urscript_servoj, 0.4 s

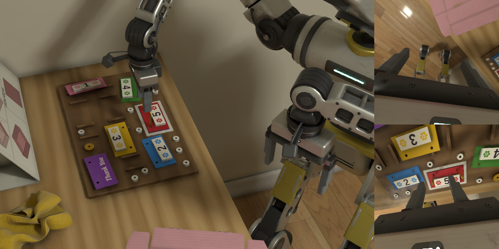R joints 0 130 -30 118 -60 50 38, 295 -450 104, 0 0 -100, -53 -85 0, 49. L joints 112 22 -85 95 -68 101 -104, 400 49 268, 0 0 -100, 0 -100 0, 110. Torso joints 352. Base. Camera 1176 400 1159, -57 -46 -68, -63 77 1
servoj([-0.0014, 2.2716, -0.5218, 2.0638, -1.0411, 0.8765, 0.6628]) # right
rq_move(141) # right
servoj([1.9550, 0.3886, -1.4821, 1.6511, -1.1918, 1.7667, -1.8238]) # left
rq_move(0) # left
set_torso([0.352])
set_base([0.000, 0.000, 0.0000])

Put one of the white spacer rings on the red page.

servoj([-0.2469, 2.1760, -0.3720, 1.9744, -1.1341, 0.8069, 0.7457]) # right
rq_move(194) # right
servoj([1.9550, 0.3897, -1.4818, 1.6523, -1.1915, 1.7665, -1.8236]) # left
set_base([0.000, 0.000, 0.0002])
